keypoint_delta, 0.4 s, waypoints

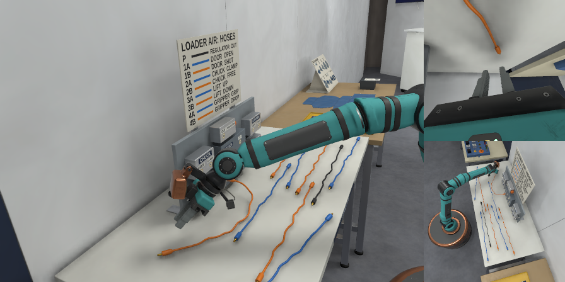R -139 554 803, -69 71 -15, 20 0 -98, 24. Camera 650, -3 36 93, 100 8 0

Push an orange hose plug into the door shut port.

R459552488502501477513501480
